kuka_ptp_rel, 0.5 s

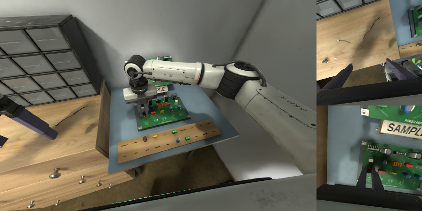R joints 83 7 -87 78 -97 90 63, 478 15 891, 0 0 -100, 13 -99 0, 16. L joints 89 80 -66 125 -77 109 -133, 330 350 1036, 0 0 -100, 0 -100 0, 128. Torso joints 362. Base. Head -8 49. Camera 147 -11 1328, 65 -9 -75, -14 -99 0

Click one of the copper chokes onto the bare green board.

R: PTP_REL {A1 -1.25, A2 -0.17, A3 -0.86, A4 -0.73, A5 -0.90, A6 -1.27, A7 -0.44}
R: GRIP(0.0)
L: PTP_REL {A1 -0.10, A2 -0.19, A3 -0.10, A4 -0.34, A5 -0.16, A6 -0.01, A7 -0.17}
